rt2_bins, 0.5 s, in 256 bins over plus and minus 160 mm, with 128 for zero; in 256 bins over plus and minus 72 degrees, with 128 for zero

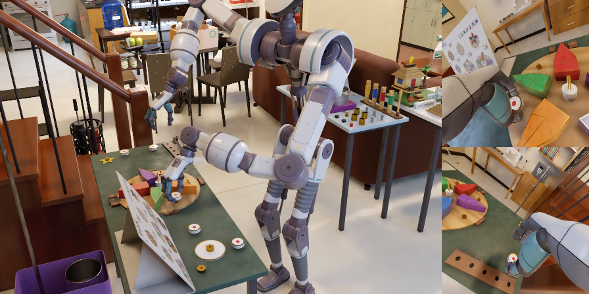R 378 -541 964, 0 1 -100, 98 -21 0, 66, tips 21 15 154, 30 101 155, 6 101 154. L 607 -96 848, 0 0 -100, -96 -27 0, 36, tips 22 -29 153, 30 -85 154, 5 -86 154. Camera 1436 1262 1819, -56 -70 -43, -77 64 -3

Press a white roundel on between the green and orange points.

0 128 128 128 128 128 128 113 128 128 128 128 128 128 128 128 128 128 128 134 128 128 128 210 128 128 128 128 128 128 128 128 128
